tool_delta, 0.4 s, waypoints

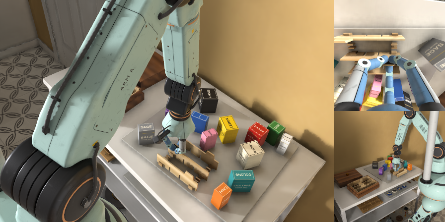R 69 760 602, 1 100 1, -31 0 95, 5, tips 0 -11 146, 6 3 147, -12 6 147. Base. Camera 824, 4 71 71, 100 -5 0

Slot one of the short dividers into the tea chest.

R505515444500501507512t500521487i475487479m528484479
